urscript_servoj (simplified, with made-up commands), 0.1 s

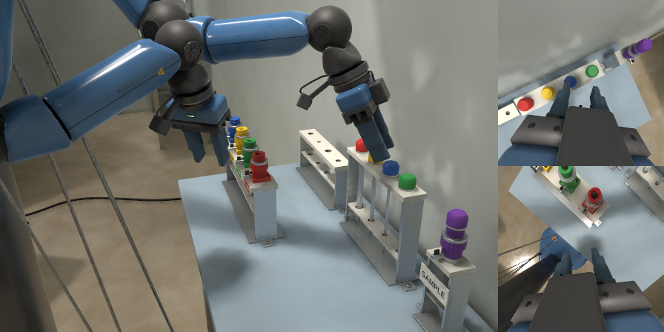R joints -24 -24 133 8 -93 -26, 305 -83 227, 19 24 -95, 78 -62 0, 40. L joints -39 34 64 -2 -71 3, 589 -192 243, 36 -26 -89, -59 -81 0, 40. Torso joints 834. Base. Camera 192 -887 584, 20 88 -43, 97 -24 -4
right: servoj([-0.4127, -0.4153, 2.3178, 0.1413, -1.6279, -0.4604])
right: rq_move(147)
left: servoj([-0.6839, 0.5911, 1.1118, -0.0279, -1.2391, 0.0538])
left: rq_move(147)
set_torso([0.834])
set_base([0.000, 0.000, 0.0000])

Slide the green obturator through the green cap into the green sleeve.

right: servoj([-0.4138, -0.4156, 2.3182, 0.1414, -1.6278, -0.4595])
left: servoj([-0.7020, 0.6834, 0.9357, -0.0211, -1.1022, 0.0345])
set_base([0.000, 0.000, -0.0001])
